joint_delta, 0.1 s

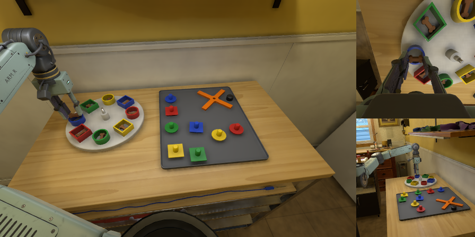R joints -73 103 82 76 -101 -101 -8, 718 325 943, -1 0 -100, 5 -100 0, 34. Torso joints 616. Base. Head -7 45. Camera 236 -10 1348, 70 -9 -71, -13 -99 0

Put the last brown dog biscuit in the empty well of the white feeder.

R501498502502503503499497
